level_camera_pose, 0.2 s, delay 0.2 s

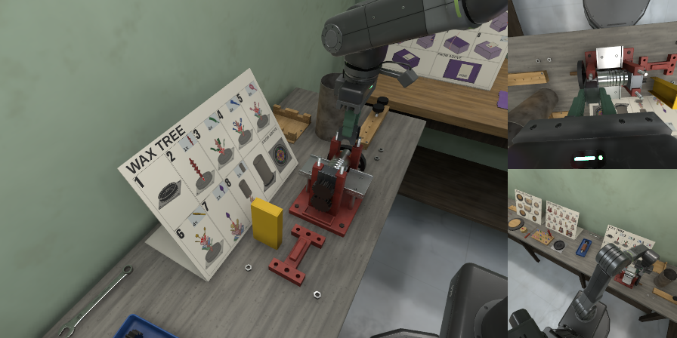R 197 430 573, 0 100 0, -53 0 -85, 26. Camera 626, -3 69 72, 100 5 0
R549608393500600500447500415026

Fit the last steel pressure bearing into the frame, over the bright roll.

R549609393500600500446500416015
